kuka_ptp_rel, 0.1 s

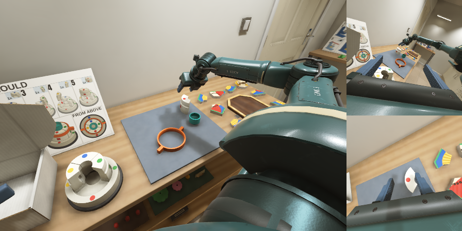R joints 74 84 -81 88 -105 50 36, 517 -566 140, 57 -14 -81, -40 -91 -12, 57. L joints 17 25 -6 127 -84 67 -25, 390 60 278, 18 -98 -7, -96 -19 18, 110. Torso joints 437. Base. Camera 90 -60 516, 55 -54 -64, -70 -71 0

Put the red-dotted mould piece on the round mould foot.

R: PTP_REL {A1 -0.49, A2 -0.10, A3 -0.27, A4 -0.10, A5 -0.76, A6 -0.67, A7 1.04}
